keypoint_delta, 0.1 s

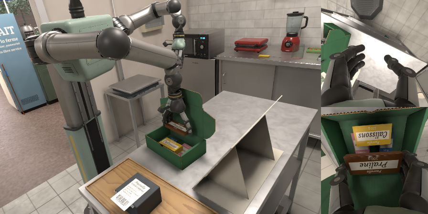R 24 531 868, 1 100 1, -66 0 76, 126, tips 0 -75 145, 23 69 146, 0 69 147, -23 69 147. L 71 340 1220, -8 99 -15, 41 17 89, 46, tips 0 33 145, 23 -31 146, 0 -31 147, -23 -31 146. Base. Camera 1516, -5 44 90, 99 11 0

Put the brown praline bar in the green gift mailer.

R498503498490500511510501491t500512504i500492502m500495502r500492502 L498501498500499501500500501t500500500i500501500m500499500r500500500 B500500500
